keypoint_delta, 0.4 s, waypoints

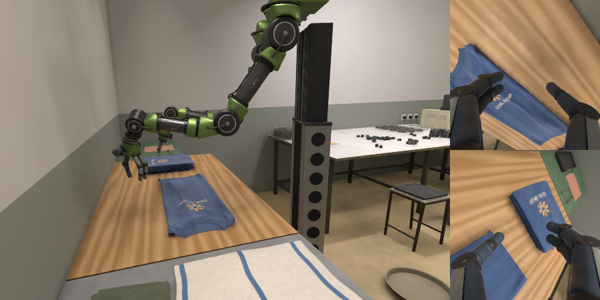R -386 308 1495, -35 70 62, 19 -59 78, 69, tips 0 -44 146, 12 43 147, -12 43 147. L -381 333 1024, 8 100 -2, -82 8 57, 70, tips 0 44 146, 12 -43 147, -12 -43 147. Base. Camera 1308, -1 22 97, 100 2 0

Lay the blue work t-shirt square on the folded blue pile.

R528521463479491498414455476t500500500i500500500m500500500 L509520523505499514497500489t500500500i500500500m500500500 B500500500
